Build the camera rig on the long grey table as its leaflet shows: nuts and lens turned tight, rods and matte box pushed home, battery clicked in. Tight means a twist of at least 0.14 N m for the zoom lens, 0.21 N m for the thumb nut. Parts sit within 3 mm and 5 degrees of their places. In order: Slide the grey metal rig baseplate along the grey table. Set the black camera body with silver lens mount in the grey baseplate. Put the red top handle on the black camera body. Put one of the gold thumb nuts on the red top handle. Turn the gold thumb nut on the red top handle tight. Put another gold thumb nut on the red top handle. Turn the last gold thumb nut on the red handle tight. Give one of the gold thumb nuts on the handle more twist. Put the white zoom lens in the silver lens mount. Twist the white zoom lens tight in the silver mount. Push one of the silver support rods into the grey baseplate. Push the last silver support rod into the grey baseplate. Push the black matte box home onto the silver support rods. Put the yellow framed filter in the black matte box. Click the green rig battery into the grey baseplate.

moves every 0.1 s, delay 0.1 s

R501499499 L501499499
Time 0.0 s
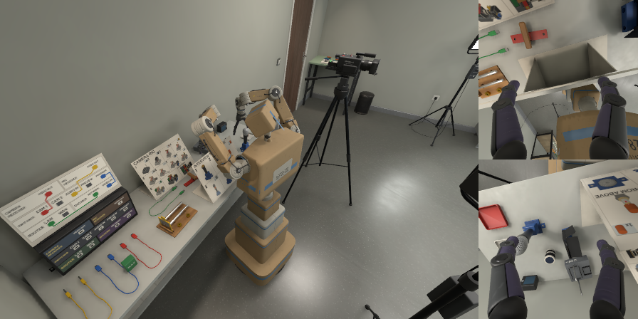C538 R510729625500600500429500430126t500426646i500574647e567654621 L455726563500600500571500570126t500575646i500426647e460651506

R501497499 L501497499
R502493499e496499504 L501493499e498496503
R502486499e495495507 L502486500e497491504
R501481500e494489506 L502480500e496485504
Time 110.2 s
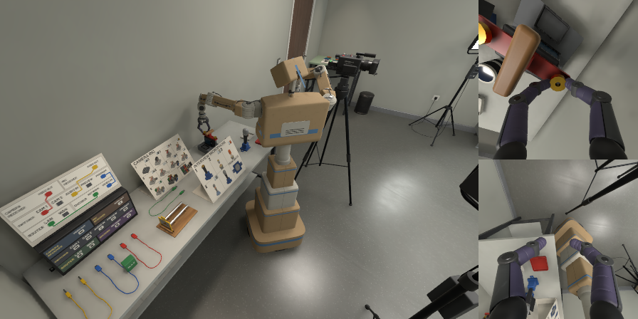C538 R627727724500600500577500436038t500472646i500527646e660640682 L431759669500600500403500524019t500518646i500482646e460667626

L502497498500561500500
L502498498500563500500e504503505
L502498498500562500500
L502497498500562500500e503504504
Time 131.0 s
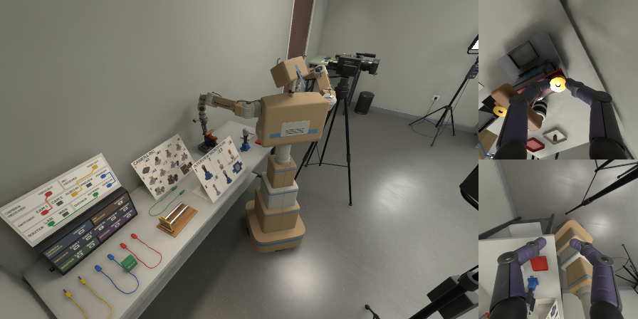C538 R627727725500600500577500436038t500472646i500527646e660640682 L431760668500600500457500590019t500518645i500482646e460668625

Lt500475487i500537479
Lt500491497i500514495
Lt500501500i500499500
L502498498t500503500i500497500
L502498498t500504500i500495500
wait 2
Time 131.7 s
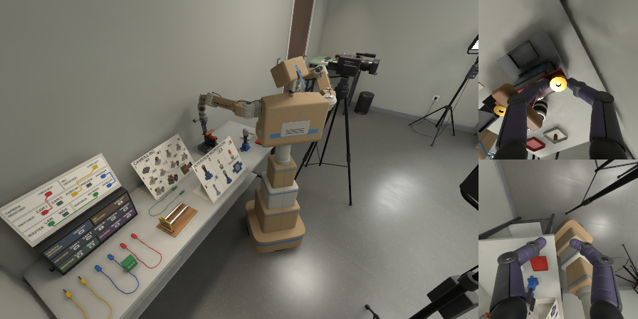C538 R627727724500600500577500436038t500472646i500527646e660640682 L432760668500600501458500591027t500522646i500479647e460668625

Li500498500
L502497498t500501500
L502492498
L503484499500499500500t500506500i500494500
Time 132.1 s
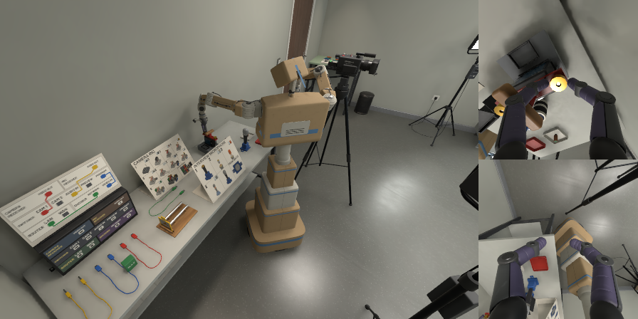C538 R627727725500600500577500436038t500472646i500527646e660640682 L431760668500600501458500591031t500524646i500476647e460667625

L509472499500497500500t500518500i500483500
L516460500500495500500t500520500i500480500
L527453501499492500500
L537452503499490500500t500507500i500491500
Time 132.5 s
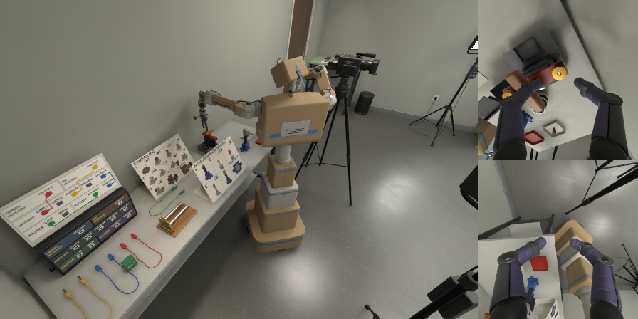C538 R627727725500600500577499436038t500472646i500527646e660640682 L435748669500600501453499588064t500541646i500461647e458659621

L545453504499490500500e504470496
L547454504499490500500e509464500
L548455504499490500500e513464504
L549456504499490499500e517465507
